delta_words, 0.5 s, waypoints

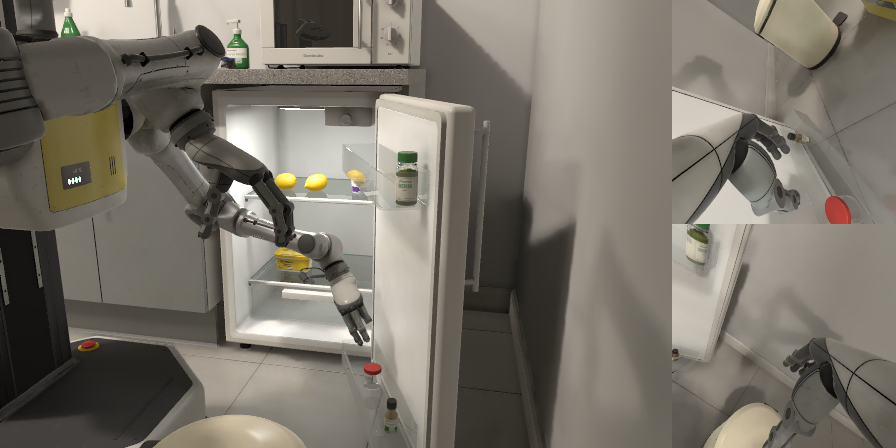R -133 230 797, 0 100 0, 97 0 -22, 104, tips 9 -10 133, 25 112 135, 7 113 135, -11 113 131. L 59 639 1300, 42 91 6, -15 1 99, 53, tips 13 -16 134, 26 -85 135, 7 -86 135, -11 -44 71. Camera 909, 0 26 96, 100 0 0

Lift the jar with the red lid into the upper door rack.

R right 0 L right 21 down 68 away 48 tipaway 0 close 1t500501500i500499500m500500500r500500500
